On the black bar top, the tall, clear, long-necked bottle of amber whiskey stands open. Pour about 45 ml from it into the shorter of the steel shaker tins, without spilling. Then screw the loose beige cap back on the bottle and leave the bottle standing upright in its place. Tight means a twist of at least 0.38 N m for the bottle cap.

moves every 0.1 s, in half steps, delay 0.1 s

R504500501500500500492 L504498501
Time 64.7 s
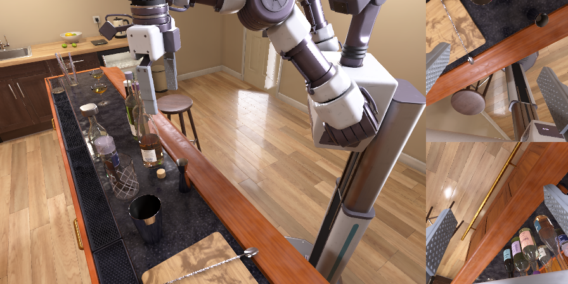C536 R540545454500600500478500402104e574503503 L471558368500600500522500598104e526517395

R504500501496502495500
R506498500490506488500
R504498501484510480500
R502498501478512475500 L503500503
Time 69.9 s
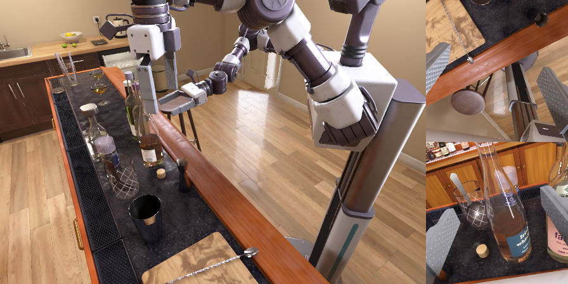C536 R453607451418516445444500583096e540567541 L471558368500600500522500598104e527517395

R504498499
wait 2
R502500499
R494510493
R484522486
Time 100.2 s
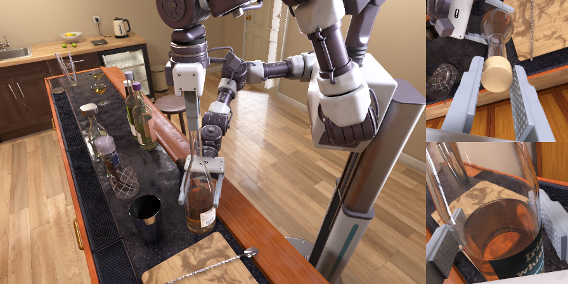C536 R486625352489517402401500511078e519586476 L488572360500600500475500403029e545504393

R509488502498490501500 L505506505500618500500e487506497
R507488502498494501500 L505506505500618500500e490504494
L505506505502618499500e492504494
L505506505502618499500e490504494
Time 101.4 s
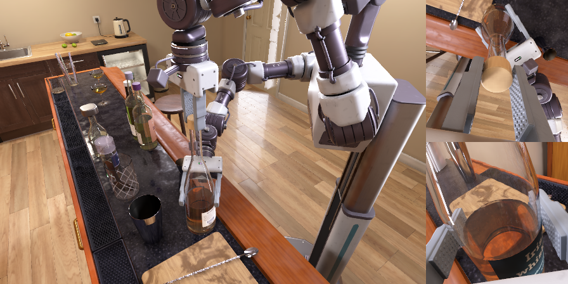C536 R487625352494517402400500507078e519587475 L488572360500600499452501587029e545504394

R504488501 L505504505502536499500
L505504505502530499500e493502491
L505506505502530499500
R505488503 L505506505502530499500
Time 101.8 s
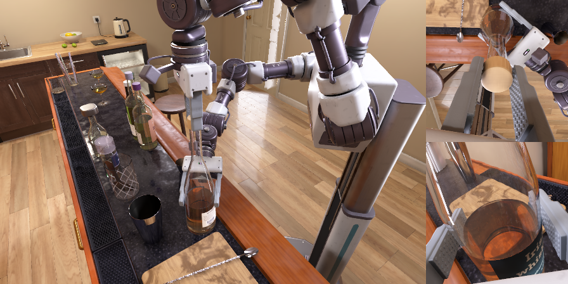C536 R487625352493517402400500507078e519587475 L488572360500600499473501596029e545504394

L505506505502530499500
L505506505502530499500
L505506505502532499500
L505506505502530499500e493504490
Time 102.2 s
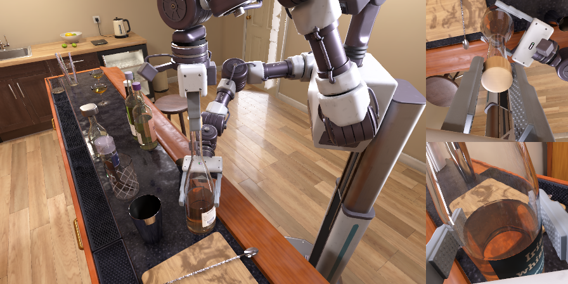C536 R487625352493518402400500507078e519587475 L488572360500600499494501600029e544505395

L505506505502530499500
L505504505502532499500e495502489
L505504505502532499500
L505506505502530499500
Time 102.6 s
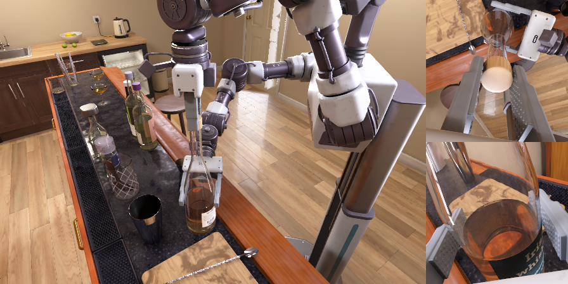C536 R487625352492518402400500508078e519586476 L488572360500600499514501599029e544505394

L505506505502524499500
L504504505502518499500
L505502505502512499500
L507502504502512499500
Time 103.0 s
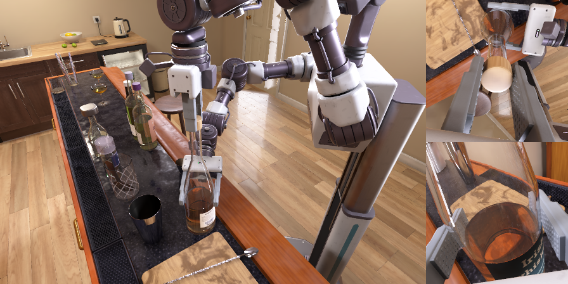C536 R487624352492517402400500508077e519586476 L488573360500600499526501597029e543505395

L507502504502514499500
L505502505502514499500
L504502505502514499500
R503494503500500500500 L505498503500498500500
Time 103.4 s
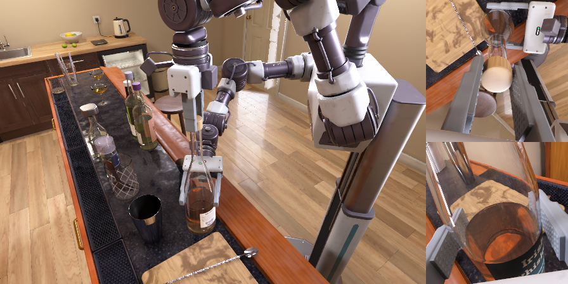C536 R487624352492517402400500508077e519586476 L488573360499600499532501595029e543506395

hold
hold
hold
hold
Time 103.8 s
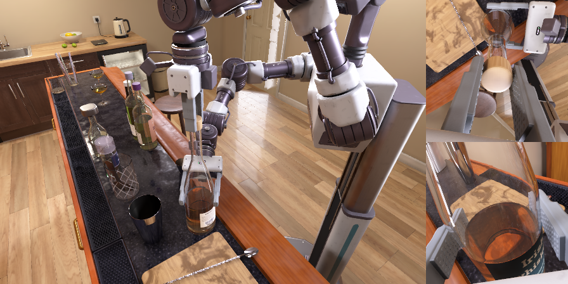C536 R487624352493518402400500507077e519586476 L488573360499600499530501595029e543506395

L505498503500498500540
L505498503500498500540
L505498503500500500540
L505498503500500500536
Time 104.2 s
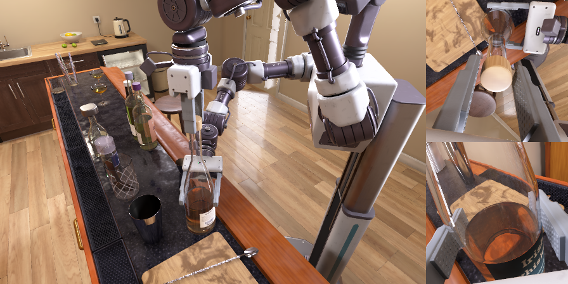C536 R487624352492518402400500508077e519586476 L488573360499600499530501596046e543506395

hold
hold
hold
R505494503498500501500
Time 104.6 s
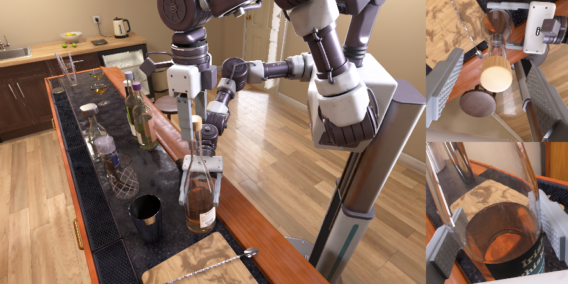C536 R487624352492518402400500508077e519586476 L488573360500600499529501596073e543506395

hold
hold
L505494503
L505478503500494500500
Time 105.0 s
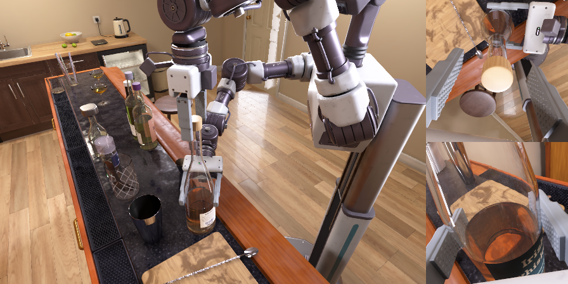C536 R487624352492517402400500508077e519586476 L488573360500600499529501596073e543505395

L506458500500488500500
L503438489500480500500
L500432469500474500500
L492450436501472502500
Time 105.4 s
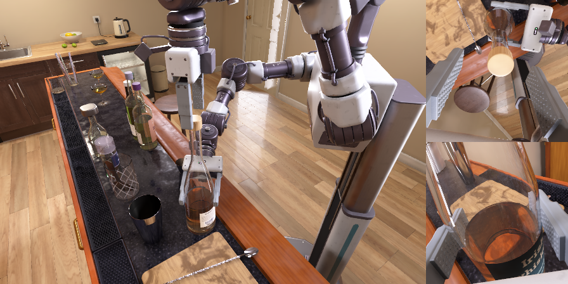C536 R487624353492517402400500508077e519586476 L487562357500600499517501599073e548502380

R503492503 L487474410501472502500
R493482512499504502500 L483490403500474500500
R480466526497510505500 L483494411500476500500e482530416
R468448542498516507500 L487494431500480500500
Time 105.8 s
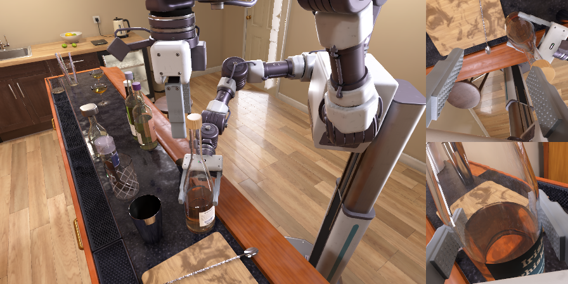C536 R485622354488517402401499512077e518584478 L483559337500600500498500600073e547506359

R461432555498520509500 L496494455498486501500
R455422561497524511500 L502494479
R452416564497526511500
R448414565497526511500
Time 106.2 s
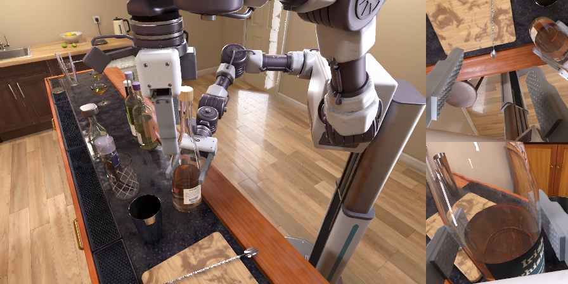C536 R475608366471515405404492528077e519574488 L482558330500600499492501600073e546508353

R444414566497528511500e510446537
R442424568497528511500
R441434577496530509500
R438456588496530507500
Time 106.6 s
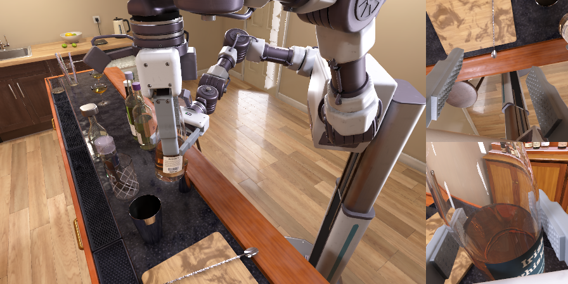C536 R462593380452511413413486547077e521563497 L481558330500600499492501600073e546509353

R438482597497530503500
R444512597496528499500e505512540
R451536591496524495500
R454552586496522493500
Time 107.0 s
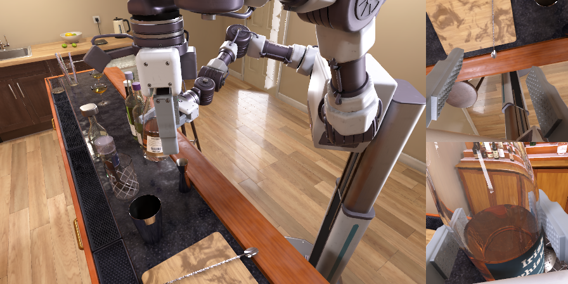C536 R450595399436510424424488563077e523565507 L481558331500600499492501600073e546508353

R456558585496522493500
R459562584496520493500
R461558584495520491500
R462558586497520490500
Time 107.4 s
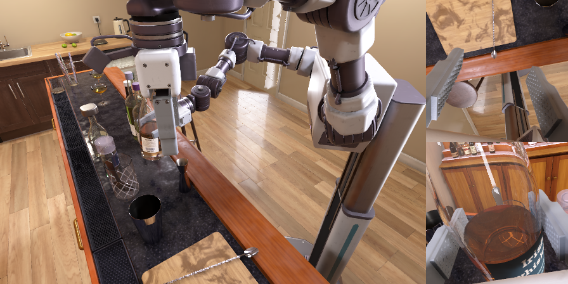C536 R440609416426512434433494574077e524574515 L481558330500600499492501600073e546509353

R462560586498520492500e504538520
R465562576496518493500e501538512
R472560562496516495500e499542504
R484558540499510496500
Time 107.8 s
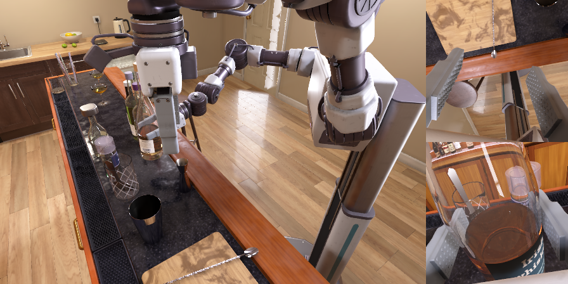C536 R432623432418515444443500582077e525582518 L481558331500600499492501600073e546508353

R495546518
R504534505500502500500
R507524502
R507514502
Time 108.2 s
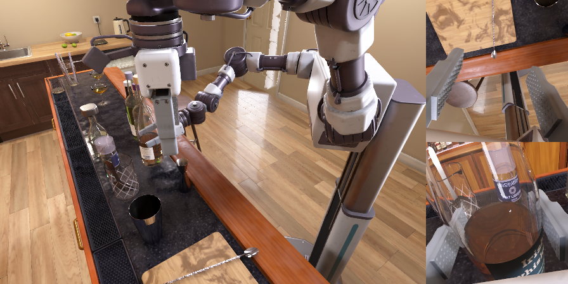C536 R431632434417516446445500584077e525589518 L481558330500600499492501600073e546508353

R505512503
R505506503
hold
hold
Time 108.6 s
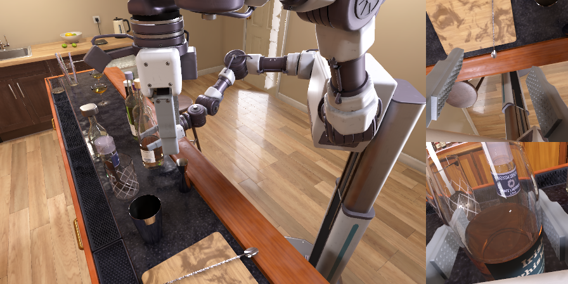C536 R431634434417516446445500584077e525591517 L481558330500600499492501600073e546508353

hold
hold
R504498501500500500519
hold
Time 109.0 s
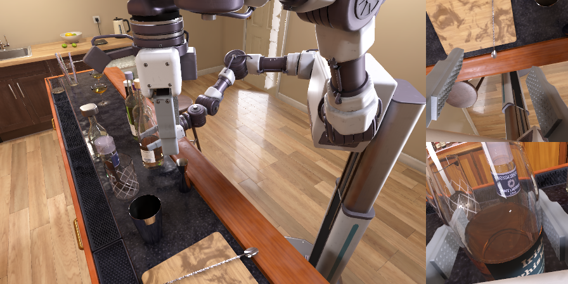C536 R431634434417516446445500584077e525591517 L481558330500600499492501600073e546508353

hold
R505504503
hold
hold
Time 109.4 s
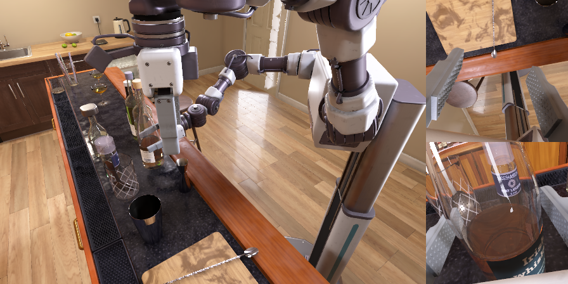C536 R431634434417516446445500584096e525591517 L482558330500600499492501600073e546508353

hold
hold
R507496504
R518492512
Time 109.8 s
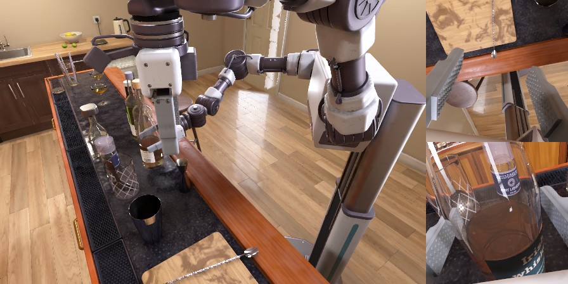C536 R431635434417517446445500584096e525591517 L482558330500600499492501600073e546508353

R531486522
R549480534
R562476543
R571474546
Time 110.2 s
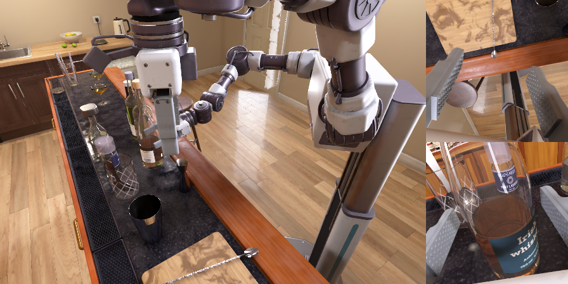C536 R440631440417517446446500584096e529587526 L481558330500600499492501600073e546508353

R574474548
R572474548e544498568
R567474545e545500564
R561478541e544496554
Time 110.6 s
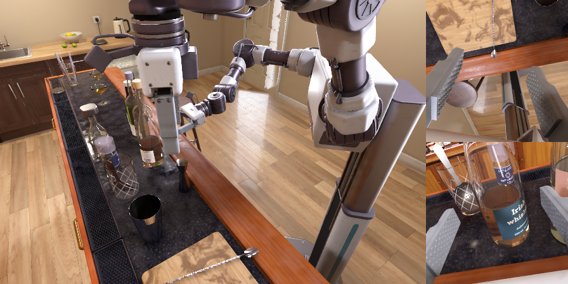C536 R456625451417517446446500584096e538585540 L482558330500600499492501600073e546509353

R546480531e531492537
R526490518e516498520
Re504498505
hold
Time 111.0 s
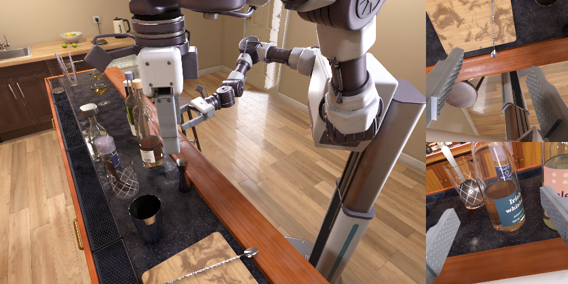C536 R460624454417516446445500584096e542584546 L482558331500600499492501600073e546509353

hold
hold
hold
hold
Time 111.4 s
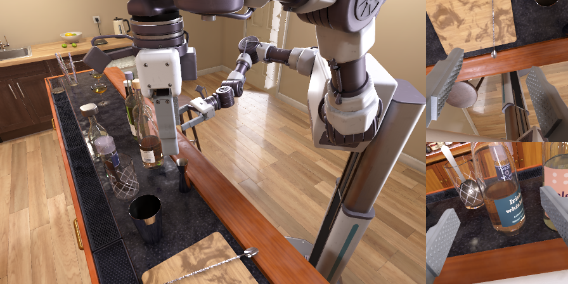C536 R460624454417517446445500584096e542584546 L482558330500600499492501600073e546509353

hold
hold
hold
hold
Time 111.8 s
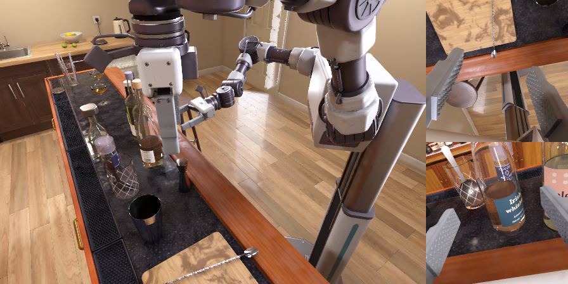C536 R460624454417517446445500584096e542584546 L482558330500600499492501600073e546509353

R504498501
hold
hold
hold
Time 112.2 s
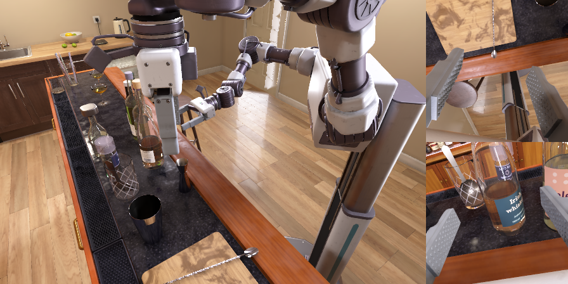C536 R460624454417517446445500584096e542584546 L482558330500600499492501600073e546509353

done
